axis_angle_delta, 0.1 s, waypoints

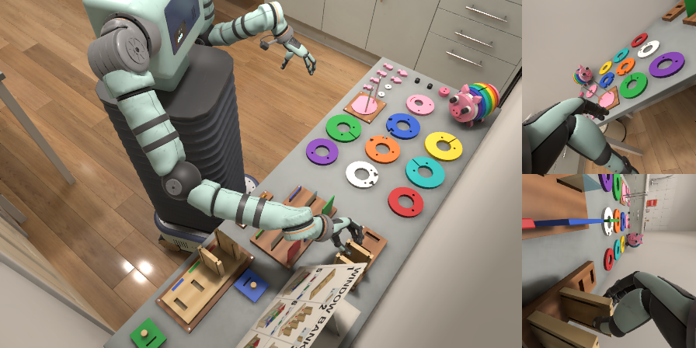R 620 -358 97, 63 -27 -73, 40 92 0, 25, tips 12 20 105, 18 59 106, 3 58 105. L 342 216 139, 0 0 -100, -100 0 0, 81, tips 13 10 103, 18 -89 104, 3 -90 105. Base. Camera 535 -814 1023, -18 54 -82, 96 28 -3

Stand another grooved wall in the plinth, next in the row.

right position: -0.1 0.0 -0.2; gripper: 1.4; thumb: 0.1 0.6 0.0; index: 0.0 -0.7 0.0; middle: 0.0 -0.5 0.0
left position: 0.0 0.0 0.0; rotation: -0.56 -0.83 0.04 0.1
base: 0.0 0.0 0.1
